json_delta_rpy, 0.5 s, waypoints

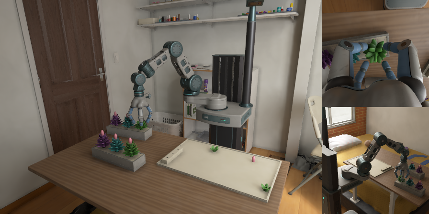R 453 -326 108, 0 -2 -100, 73 69 -1, 63, tips 0 -41 158, 41 0 157, 0 41 158, -41 0 158. Base. Camera 1450 539 601, -78 -55 -30, -57 82 -4

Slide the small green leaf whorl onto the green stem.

{"arm": {"position": {"x": -4.2, "y": 54.0, "z": 42.9}, "rotation": {"roll": 0.1, "pitch": 0.7, "yaw": 2.8}, "grip": 0.34, "thumb": {"thumb_x": 0.0, "thumb_y": 3.5, "thumb_z": -1.0}, "index": {"index_x": -3.0, "index_y": 0.0, "index_z": 0.0}, "middle": {"middle_x": 0.0, "middle_y": -4.0, "middle_z": -1.0}, "ring": {"ring_x": 4.0, "ring_y": 0.0, "ring_z": -1.0}}}
